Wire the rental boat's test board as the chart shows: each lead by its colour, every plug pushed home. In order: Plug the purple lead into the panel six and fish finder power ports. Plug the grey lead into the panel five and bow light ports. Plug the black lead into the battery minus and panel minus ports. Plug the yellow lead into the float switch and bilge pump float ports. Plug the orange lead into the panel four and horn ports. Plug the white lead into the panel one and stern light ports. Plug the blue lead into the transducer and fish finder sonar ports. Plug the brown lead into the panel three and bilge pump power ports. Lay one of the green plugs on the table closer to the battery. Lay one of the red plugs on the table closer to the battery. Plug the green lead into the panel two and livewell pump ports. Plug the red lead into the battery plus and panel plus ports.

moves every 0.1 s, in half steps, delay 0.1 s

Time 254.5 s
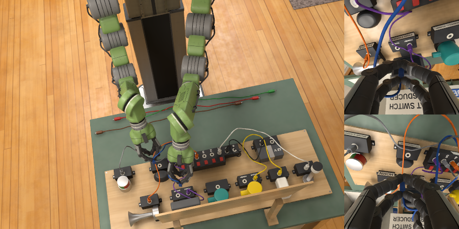C560 R453836393516590460593500537000t518498646i518506648m482509647r482494647e426824479 L480837367494588453599500487000t518504645i518495645m482492646r482507646e497804470

R510548519498502499500 L491552498492504503500
R503528508 L499528502496502502500
hold
hold
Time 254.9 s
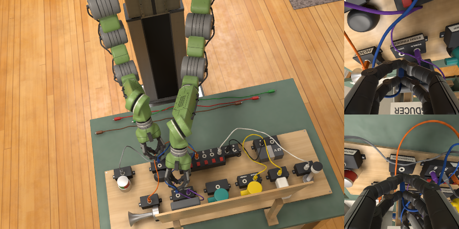C560 R455847397516590458594500535000t518498646i518506648m482509647r482494647e425830487 L477847365491585449599500483000t518504645i518495645m482492646r482507646e497809472

Lm500545462
L500498503
hold
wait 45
R500514503 L500514503
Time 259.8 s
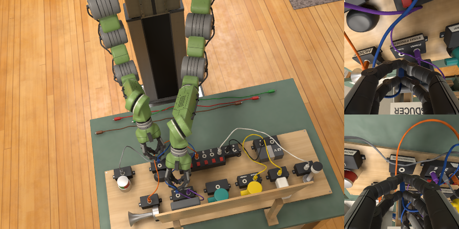C560 R455847398516590458594499535000t518498646i518506648m482509647r482494647e425830487 L477847365491585448599500484000t518504645i518495645m482492646r482507646e497809472

R502530501499502502500 L500528503
R502534501 L502532504
R500528503 L503526503
R500522503 L502522504
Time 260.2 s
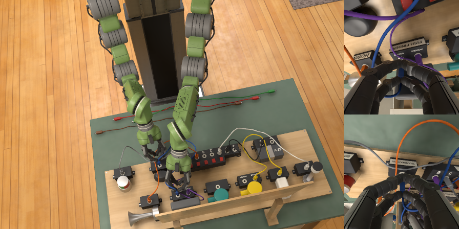C560 R455852397515590458594500534000t518498646i518506648m482509647r482494647e425831489 L477852365491585448599500483000t518504645i518495645m482492646r482507646e497810473

R500518503 L500518503
R500518503 L500518503
R500524503 L502524501
R499528502 L502530501
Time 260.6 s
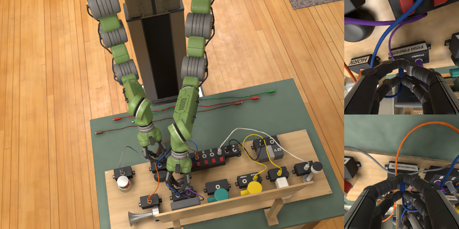C560 R455855398515589457594500534000t518498646i518506648m482509647r482494647e424833490 L477856365491585448599500483000t518504645i518495645m482492646r482507646e498811474

R500532500 L502532501
R500532500 L503532503
R500522500 L502526501
R501514498 L502514501
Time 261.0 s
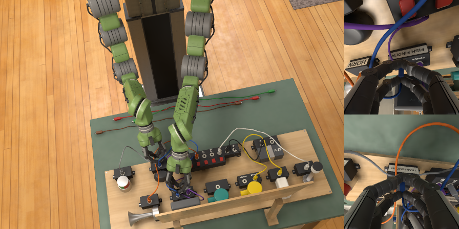C560 R455857398516588456594500534000t518498646i518506648m482509647r482494647e424833491 L477857366491584447599500483000t518504645i518495645m482492646r482507646e498811474

R501506498 L502506501
R501504498 L502504501
hold
hold
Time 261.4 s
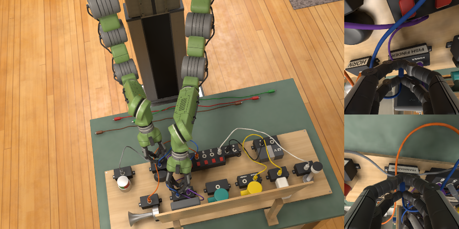C560 R455857398515589457594500534000t518498646i518506648m482509647r482494647e424833491 L477857365491585448599500483000t518504645i518495645m482492646r482507646e498811474

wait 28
Rt500530478i500455462m500455464r500544463 Lt500472480i500540468m500543466r500458466
Rt500516489i500471480m500470481r500528481 Lt500485490i500525484m500528482r500473482
Rt500496498i500497495m500495496r500503496 Lt500503500i500501498m500504497r500497497
Rt500488501i500509499m500506500r500491500 Lt500512501i500490501m500493500r500508500
Ri500510500m500508500r500489500 Lt500510502m500492501r500510501
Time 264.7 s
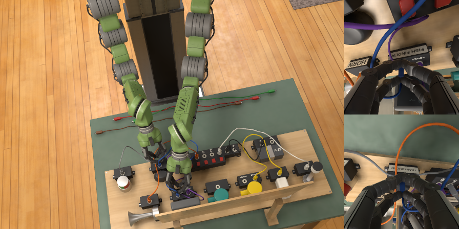C560 R455857398515589457594500534000t518495646i518506646m482509647r482494647e424833491 L477857365491585448599500483000t518505645i518495645m482492646r482507646e498811474

Rm500509501r500489501 Lm500491501r500510501
Rm500507501r500495501 Li500496501m500493501r500508501
Rt500499500m500503500r500499500 Lt500501500r500506501
R499492507m500501500r500501500 L502494507
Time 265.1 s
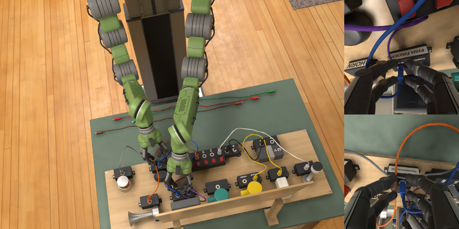C560 R455858397515589458594500534014t518485647i518515646m482517647r482483647e424833491 L477858365491585448599500483014t518515647i518485646m482483646r482515646e498811474

R497484516m500499500 L503484515
R493470523500498503500m500498500r500501500 L506468524500502500500m500499500
R490452531502494504500 L508450533503506497500m500500501r500502501
R488438532505486512500 L509436536509512489500m500501500r500499500
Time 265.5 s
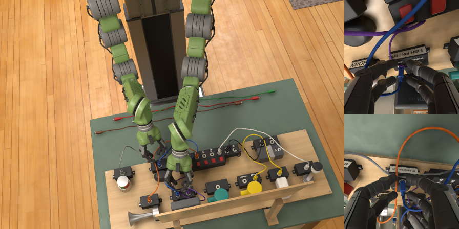C560 R454855400515590458594501535015t518485647i518515646m482517647r482484647e423833492 L478855368491585449599500483015t518516647i518485646m482482647r482519647e498813476

R488436526512472526500 L509434529519524477500m500502500r500497500
R486438520517462536500 L512436523527532468500r500496499
R483438514519458540500 L518436526530536465500m500502500
R474442518519458540500e513404485 L530438539530536465500e492454475
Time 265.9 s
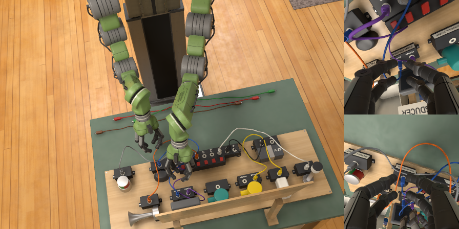C560 R451842406507594466585512552015t518485647i518515646m482516647r482484647e426826487 L480842375497592460594489467015t518516647i518485646m482483647r482517647e497807472

R462446526519460540500 L549444560530536465500
R451454532518462537500 L561454576529534467500
R446468533515466531500 L571468587525528471500
R441480532512472529500 L576480589522524477500
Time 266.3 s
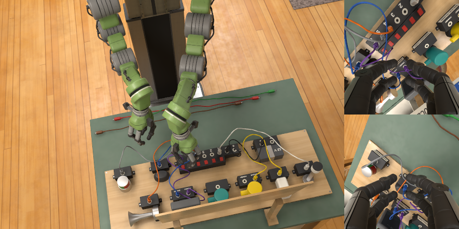C560 R443831410488597478560524576015t518485647i518515646m482516647r482484647e426807487 L490831386512597478577477441015t518516647i518485646m482484647r482516646e496802470

R440490530510476525500 L578490590521522478500
R440496530510478522500 L575496591520520480500
R440500533510478522500 L574500595518518479500
R443504536510478522500e487516528 L573504599518518479500
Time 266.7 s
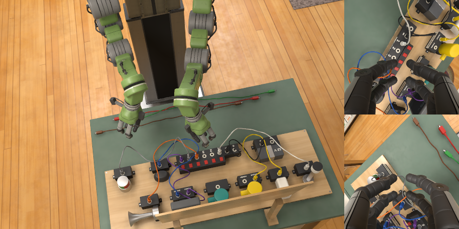C560 R429828417475595482539527588015t518485647i518515646m482516647r482484647e423802494 L506828406524596487562475426015t518516647i518485646m482484647r482516646e501804481

R446510538510478522500 L570510599520518480500
R448518540510478522500e488532532 L565516600520518480500
R451524542509478523500e487536539 L558524602518520479500
R458532546510476525500 L547532606519522477500
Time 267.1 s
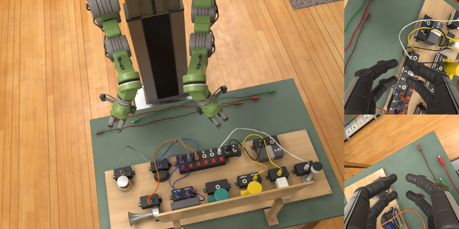C560 R417830425463591484519525595015t518485647i518515646m482516647r482484647e420806501 L521830427536593494548476415015t518516647i518485646m482484647r482516646e506804500

R467540551512474526500 L534542608522522477500e508518599
R476550553512472526500e491516532 L520552606524522475500e506524597
R484564555512470529500 L506564600523526473500
R493572552512468532500 L497572590525528471500
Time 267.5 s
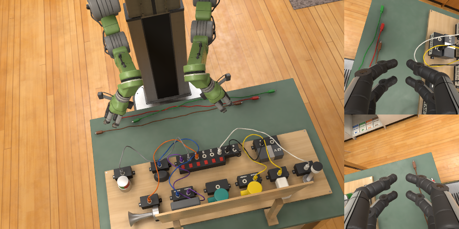C560 R409838435450585483497518598015t518485647i518515646m482516647r482484647e416813513 L529839449550587499529482406015t518516647i518485646m482484647r482516646e508810522

R501574543512468532500 L489576572525528471500
R504570529513472527500 L485572548522524474500e507514541
R504554517510478522500e491508513 L490554523517518480500e504508517
R502534507507484514500 L495534509512512489500
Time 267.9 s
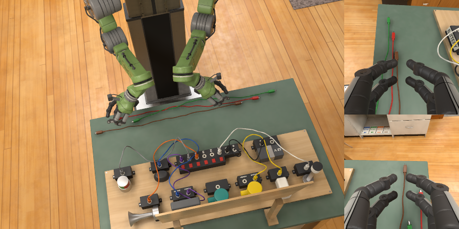C560 R408853444437574477471505596015t518485647i518515646m482516647r482484647e412820525 L527854465567574500507494400015t518516647i518485646m482484647r482516646e510816537

R502514501 L497516503507506495500
R502504501500498500500
R500500503
hold
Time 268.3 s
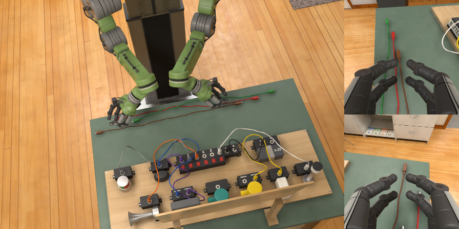C560 R408858444434570474464500593015t518485647i518515646m482516647r482484647e411820526 L527858465571570501501500400015t518516647i518485646m482484647r482516646e510817537

hold
hold
R500500500 L500500500
R498500499
hold
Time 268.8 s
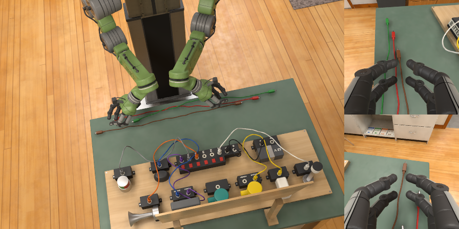C560 R408858444434571474464500593015t518485647i518515646m482516647r482484647e411820526 L527858465571571501501500400015t518516647i518485646m482484647r482516646e510817537

L499500502
hold
L502500501
L523506504499496492500
L547514506501492483500
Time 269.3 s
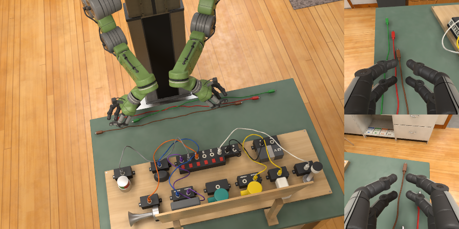C560 R408858444434571474464500593015t518485647i518515646m482516647r482484647e411820526 L527859465571571501501500400015t518516647i518485646m482484647r482516646e510817537

L560522509502490476500
R499500502 L560526509501488472500
R480508496498504509500 L552532507502488470500
R458516488494510519500 L539532504502488470500
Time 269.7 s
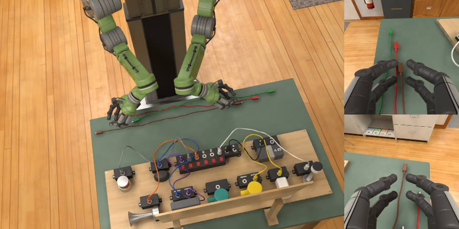C560 R408858444434571474464500593015t518485647i518515646m482516647r482484647e411821526 L538863467581558507509500400015t518516647i518485646m482484647r482516646e510821536

R449524486492514525500 L523526504501490474500
R451528487492514528500 L512518502500494482500
R458530491492514528500 L502510491501496490500
R468530494492514528500 L497504482
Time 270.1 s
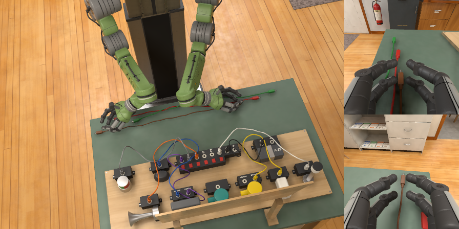C560 R398863441421557478473499596015t518485647i518515646m482516647r482484647e413824523 L545868468590542515516500401015t518516647i518485646m482484647r482516646e508824531

R481526497493512523500 L490502484
R492520501496508517500 L482502493
R499514502497504510500 L484504500
R499510502 L493506502
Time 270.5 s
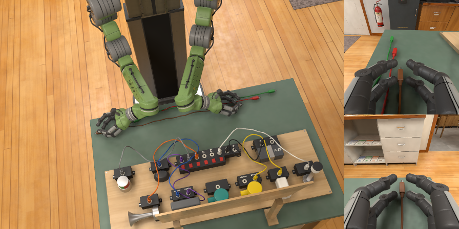C560 R393868440411542484482499598015t518485647i518515646m482516647r482484647e415827518 L543869464590540516517500401015t518516647i518485646m482484647r482516646e507824526

L500506503
hold
hold
Rt500503500i500498500m500498500r500502500 Lt500498500i500502500m500503500r500498500
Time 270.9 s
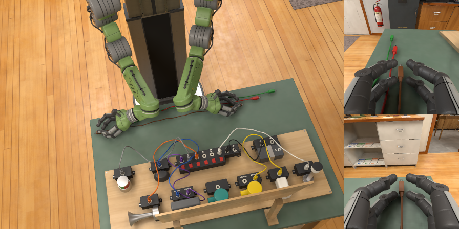C560 R392870440410540484482500598015t518485647i518515646m482516647r482484647e416828518 L542870464590540515517500401015t518516647i518485646m482484647r482516646e507824526

Rt500505500i500495500m500495500r500505500 Lt500495500i500505500m500506500r500496500
Rt500505500r500505500 Lt500495500r500496500
Rt500505500i500495500m500495500r500505500 Lt500495500i500505500m500507499r500496500
Rt500505500i500495500m500495500r500505500 Lt500495500i500505500m500508499r500496500
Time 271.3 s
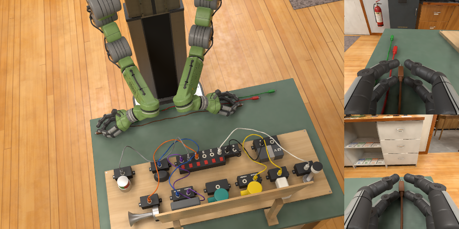C560 R392870440410540484482500598006t518490647i518511647m482512647r482488647e416828518 L542869465590541515517500401006t518511647i518489647m482485648r482512646e507824526

Rt500505500i500495500m500495500r500505500 Lt500495500i500505500m500508499r500496500
Rt500504500i500495500m500499500r500501500 Lt500495500i500505500m500508499r500495500
Rt500503498i500496498m500494497r500506497 Lt500495500i500505500m500509499r500495500
Rt500513493i500481490m500479489r500521489 Lt500494499i500506499m500506498r500498500
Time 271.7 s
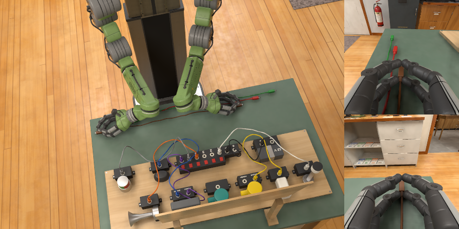C560 R393870440410540484482500598000t518494647i518508647m482510647r482490648e416828518 L542869465590541516517500401000t518506647i518493647m482488648r482508647e507824526

Rt500510494i500486492m500483492r500517492 Lt500494499i500507499m500504498r500501500
Rt500519489i500473484m500471483r500529483 Lt500490495i500515493m500518492r500487494
R504492501t500529480i500460469m500458468r500543468 L500496500t500479488i500531481m500534481r500470483
R507482501t500532476i500456463m500454462r500546462 L497486500499502502500t500468477i500545464m500547465r500457468
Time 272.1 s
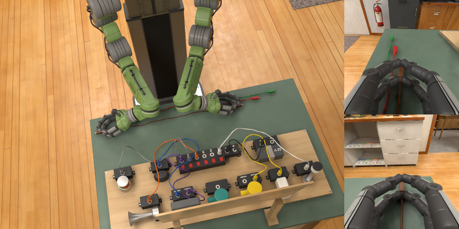C560 R393869440410540484482500598000t518496646i518506646m482508646r482492646e416828518 L542869465590541516517500401000t518504648i518493648m482489648r482507646e507824526

R509466502501494493500t500532477e491498516 L493468499499506507500t500465473i500548457m500549459r500454461
R510452506505488485500t500531477e484496531 L489452501498512514500t500466474i500548458
R512444508506484481500e481486534 L486444504497516519500e506488521
R512444508504482480500e491490516 L487442502497518521500i500548458e512480539
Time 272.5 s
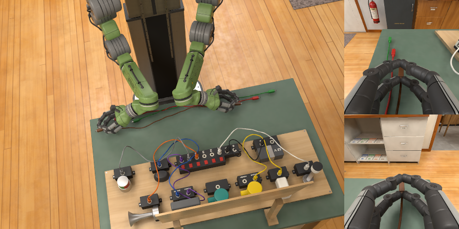C560 R395862440414547479476499597000t518497645i518506645m482508646r482492646e414827521 L540862464588547509511500401000t518502646i518494648m482492647r482506646e508822530

R510452503504484483500 L489452501497516519500
R507462501505486485500 L493462499498512514500
R504478501 L496478499501508508500
hold
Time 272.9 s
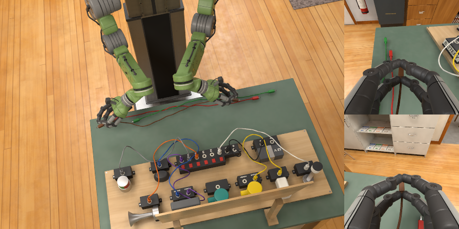C560 R397853441424558472465500594000t518497645i518506645m482508646r482492646e411825527 L538853464581559499500499400000t518502646i518494648m482492647r482506646e510818537

R500500500500500500500
hold
hold
hold
hold
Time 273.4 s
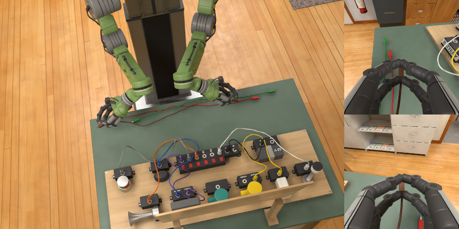C560 R397852440424559472465500594000t518497645i518506645m482508646r482492646e411824527 L537853463581559499499500400000t518502646i518494648m482492647r482506646e510818537

hold
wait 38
B500503500
B500513499
B501527499
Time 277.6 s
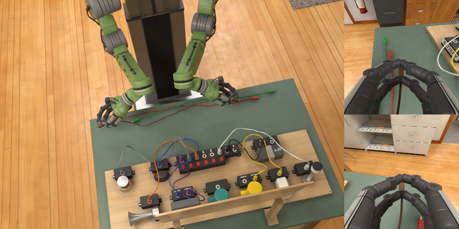C560 R397853440424559472465500594000t518497645i518506645m482508646r482492646e411824527 L538853464581559499499500400000t518502646i518494648m482492647r482507647e511818537

B502537498
B502538498
L509502502 B501530499
B500515500
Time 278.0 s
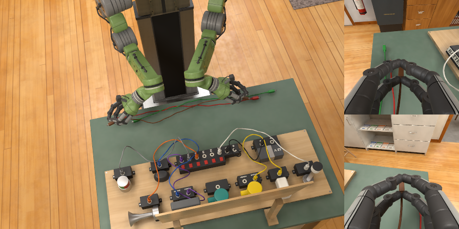C560 R411852443424558472465500594000t518497645i518506645m482508646r482492646e425824529 L551853465581559499499500400000t518502646i518494648m482492647r482507647e524818539

hold
hold
hold
hold
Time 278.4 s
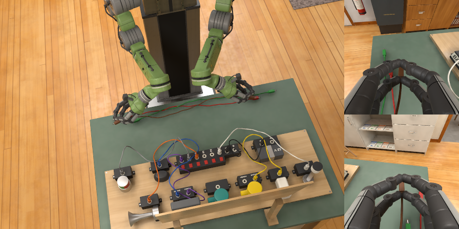C560 R414853443424559472465500594000t518497645i518506645m482508646r482492646e429824530 L554852466581559499498500400000t518502646i518494648m482492647r482507647e528817539

hold
hold
hold
hold
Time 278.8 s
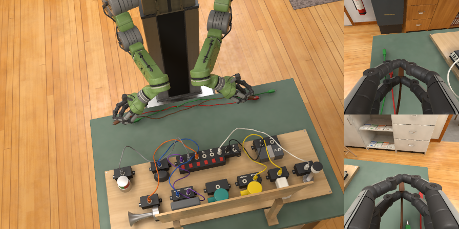C560 R415852443424558472465500594000t518497645i518506645m482508646r482492646e428824530 L555853466581559499499500400000t518502646i518494648m482492647r482507647e528818540

hold
hold
hold
hold
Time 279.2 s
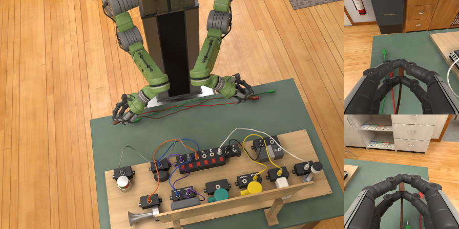C560 R414853443424559472465500594000t518497645i518506645m482508646r482492646e428824530 L554853466581559499499500400000t518502646i518494648m482492647r482507647e528818540

hold
hold
hold
hold
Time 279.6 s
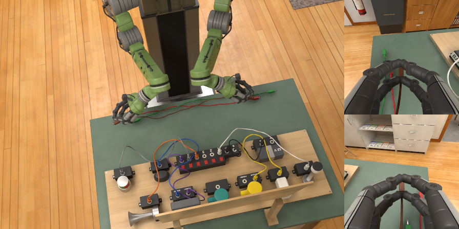C560 R414852443424558472465500594000t518497645i518506645m482508646r482492646e428824530 L555853466581559499499500400000t518502646i518494648m482492647r482507647e528818540

hold
R508484494498504496500 L505484494497496503500
R517466483497508492500 L510466485494492508500
R527450468493512486500 L513448472490488512500
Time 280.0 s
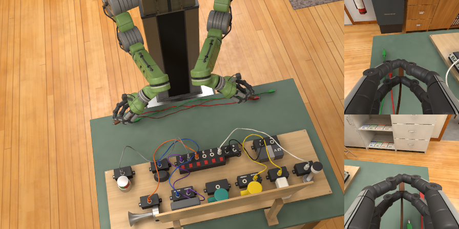C560 R415850442425560473467501594000t518497645i518506645m482508646r482492646e429824529 L555850465580560499500498400000t518502646i518494648m482492647r482507647e527817539

R536438455493516481500 L518438460487484515500
R547432442491522477500 L524432447483478517500
R552432434489524472500 L526430436480474520500
R555436426488526471500 L528436427479474522500
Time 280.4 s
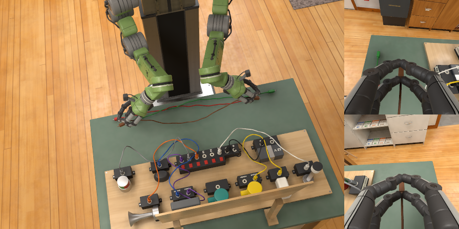C560 R424838432431569479481511598000t518497645i518506645m482508646r482492646e436818514 L559838455572569503515489402000t518502646i518494648m482492647r482507647e526813529

R559444422486528470500e538432401 L529444423478474523500e503482450
R562454419486528467500 L528454418476472525500
R563464420485528466500 L524462413477470527500
R567476418486530464500 L521472410474468530500e528458406
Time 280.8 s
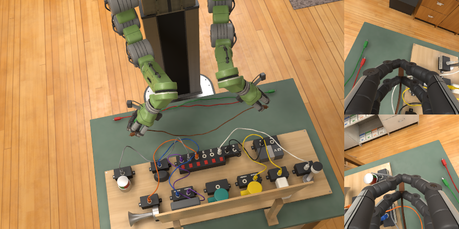C560 R437827414444582486506522597000t518497645i518506645m482508646r482492646e444805493 L565827437558582505538478410000t518502646i518494648m482492647r482507647e528804510

R572484419484532463500e517478446 L517482412472468529500e532464417
R576490426481534460500e519444435 L510490414470466529500
R580494434481536458500e509458468 L501494422467464532500e532484438
R582496447480536456500 L491498434466462534500
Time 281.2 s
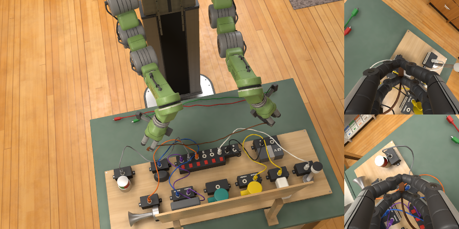C560 R454824397464593487537526589000t518497645i518506645m482507646r482492646e450794475 L568824417538593500565473429000t518502646i518494648m482492647r482507647e534796491

R582504462482536456500 L480504446467462532500
R585504475481538455500 L470506456467462532500
R583510489480538456500 L460508466467462535500
R580512502480538456500 L453510478467462535500
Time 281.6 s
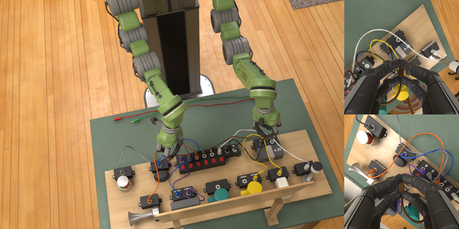C560 R473825389490598481567521571000t518497645i518506645m482507646r482492646e453793467 L563825405517598485588479457000t518502646i518494648m482492647r482507647e539797483

R575512511482536456500 L448512487469462534500
R565512516483534459500 L447512497471466531500
R555512518485530466500 L449510501475470526500
R544510519491518477500 L458508503484482518500
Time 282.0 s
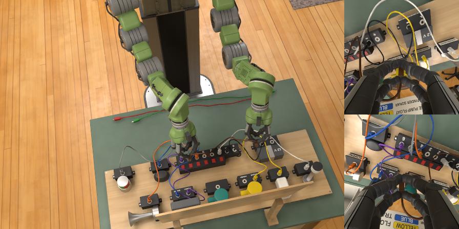C560 R489827390512594469587505548000t518497645i518506645m482507646r482492646e454805470 L552827402501594466599494485000t518502646i518494648m482492647r482507647e539808486

R534506516495508488500 L466506503492492509500
R518504510 L479504503
hold
hold
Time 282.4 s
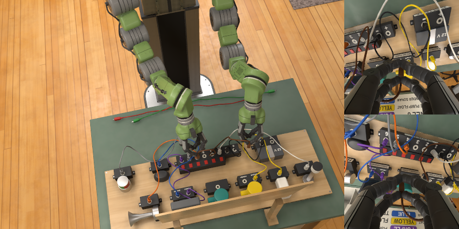C560 R495828392517592465590500543000t518497645i518506645m482507646r482492646e456811474 L547828402497592461600499492000t518502646i518494648m482492647r482507647e537814489

hold
hold
hold
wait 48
R507498514500508500500 L494498482499498502500
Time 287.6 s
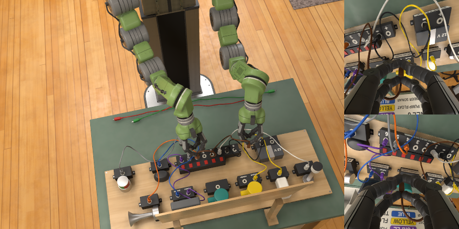C560 R495828392517592465590500543000t518497645i518506645m482508646r482492646e455811474 L547828402497592461600500492000t518502646i518494648m482492647r482507647e537814489

R515502529500518500500 L491500461497498500500
R521508537497524500500 L490506447497496500500
R524514539497530500500 L490514441494496500500
R524520536497534500500 L488522443494494500500
